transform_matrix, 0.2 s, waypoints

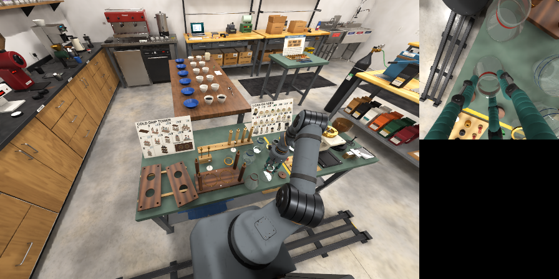R 418 -371 116, 0 0 -100, 32 95 0, 47. Base. Camera 18 150 953, 66 -16 -73, -23 -97 0
matrix: -0.947 0.321 -0.001 0.418 0.321 0.947 -0.002 -0.371 0.000 -0.003 -1.000 0.116; gripper: 0.047
base: 0.000 0.000 0.000

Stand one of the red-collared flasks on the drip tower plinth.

matrix: -0.947 0.321 -0.001 0.418 0.321 0.947 -0.002 -0.371 0.000 -0.003 -1.000 0.127; gripper: 0.041
